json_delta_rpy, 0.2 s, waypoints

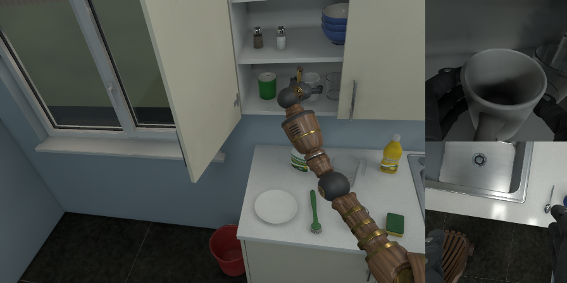R 421 -369 1253, 41 1 -91, 22 -97 9, 126, tips 0 -75 145, 23 74 147, 0 74 147, -23 74 147. L 824 525 1448, 90 -28 -34, -30 -95 0, 70, tips 0 50 145, 23 -37 147, 0 -39 147, -23 -39 147. Camera -412 510 2221, 72 28 -64, 23 -96 -15

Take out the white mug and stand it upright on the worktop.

{"right": {"position": {"x": -0.7, "y": -0.5, "z": -0.1}}, "left": {"position": {"x": -0.1, "y": -1.4, "z": 1.1}, "rotation": {"roll": -0.1, "pitch": -0.1, "yaw": -0.1}, "grip": 0.44, "thumb": {"thumb_x": 0.0, "thumb_y": -34.8, "thumb_z": -5.7}, "index": {"index_x": 0.0, "index_y": 20.1, "index_z": -3.9}, "middle": {"middle_x": 0.0, "middle_y": 18.6, "middle_z": -3.0}, "ring": {"ring_x": 0.0, "ring_y": 18.5, "ring_z": -3.0}}}
